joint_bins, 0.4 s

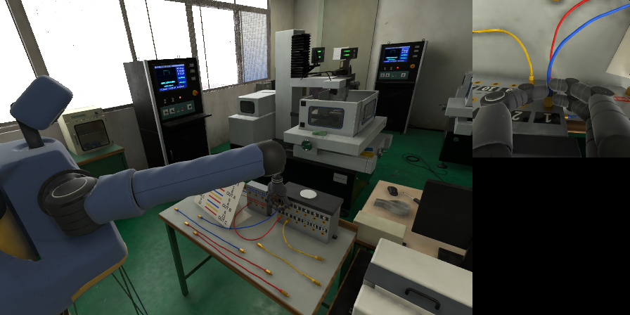R joints 98 36 -118 76 -67 10 39, 912 -353 985, 3 0 -100, -3 100 0, 2, tips 0 -16 159, 15 5 159, -15 12 162. Torso joints 836. Base. Camera -15 -938 1787, 67 63 -40, 66 -74 -7

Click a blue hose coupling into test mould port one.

127 124 128 119 128 131 124 0 128 128 128 128 128 128 128 128 128 128 128 128 128
